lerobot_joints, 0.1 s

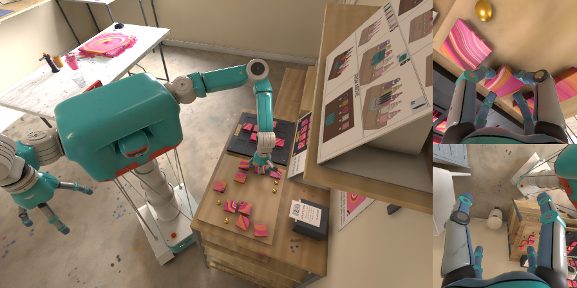R joints 99 69 -49 110 123 -115 -16, 343 -242 1268, 0 1 -100, 0 100 1, 126, tips 0 -73 123, 72 0 123, 0 72 123, -72 0 123. L joints 69 87 -96 108 -91 57 -17, 381 455 878, 0 1 -100, 63 -78 -1, 45, tips 0 29 123, 29 0 123, 0 -30 123, -29 0 122. Torso joints 489. Base. Camera 775 -26 1781, -55 33 -76, 56 83 -4
{"right_j1.pos": 99.0, "right_j2.pos": 68.8, "right_j3.pos": -48.6, "right_j4.pos": 109.8, "right_j5.pos": 123.3, "right_j6.pos": -114.9, "right_j7.pos": -15.7, "right_grip.pos": 100, "right_thumb_x.pos": 0.0, "right_thumb_y.pos": -72.6, "right_thumb_z.pos": 123.2, "right_index_x.pos": 72.4, "right_index_y.pos": 0.0, "right_index_z.pos": 123.3, "right_middle_x.pos": 0.0, "right_middle_y.pos": 72.4, "right_middle_z.pos": 123.3, "right_ring_x.pos": -72.4, "right_ring_y.pos": 0.0, "right_ring_z.pos": 123.3, "left_j1.pos": 68.7, "left_j2.pos": 87.1, "left_j3.pos": -96.2, "left_j4.pos": 107.7, "left_j5.pos": -91.4, "left_j6.pos": 56.8, "left_j7.pos": -16.6, "left_grip.pos": 36, "left_thumb_x.pos": 0.0, "left_thumb_y.pos": 28.7, "left_thumb_z.pos": 122.7, "left_index_x.pos": 29.3, "left_index_y.pos": 0.0, "left_index_z.pos": 122.5, "left_middle_x.pos": 0.0, "left_middle_y.pos": -29.8, "left_middle_z.pos": 122.8, "left_ring_x.pos": -29.4, "left_ring_y.pos": 0.0, "left_ring_z.pos": 122.5, "t1.pos": 489.0, "forward.pos": 0.0, "left.pos": 0.0, "turn_left.pos": 0.0}

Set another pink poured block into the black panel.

{"right_j1.pos": 99.0, "right_j2.pos": 68.9, "right_j3.pos": -48.6, "right_j4.pos": 109.8, "right_j5.pos": 123.3, "right_j6.pos": -114.9, "right_j7.pos": -15.7, "right_grip.pos": 100, "right_thumb_x.pos": 0.0, "right_thumb_y.pos": -72.5, "right_thumb_z.pos": 123.2, "right_index_x.pos": 72.3, "right_index_y.pos": 0.0, "right_index_z.pos": 123.3, "right_middle_x.pos": 0.0, "right_middle_y.pos": 72.3, "right_middle_z.pos": 123.3, "right_ring_x.pos": -72.3, "right_ring_y.pos": 0.0, "right_ring_z.pos": 123.3, "left_j1.pos": 69.6, "left_j2.pos": 88.3, "left_j3.pos": -95.6, "left_j4.pos": 108.8, "left_j5.pos": -90.7, "left_j6.pos": 58.1, "left_j7.pos": -16.8, "left_grip.pos": 24, "left_thumb_x.pos": 0.0, "left_thumb_y.pos": 19.2, "left_thumb_z.pos": 119.4, "left_index_x.pos": 16.5, "left_index_y.pos": 0.0, "left_index_z.pos": 118.3, "left_middle_x.pos": 0.0, "left_middle_y.pos": -16.1, "left_middle_z.pos": 118.3, "left_ring_x.pos": -16.8, "left_ring_y.pos": 0.0, "left_ring_z.pos": 118.4, "t1.pos": 489.1, "forward.pos": 0.0, "left.pos": 0.1, "turn_left.pos": 0.0}
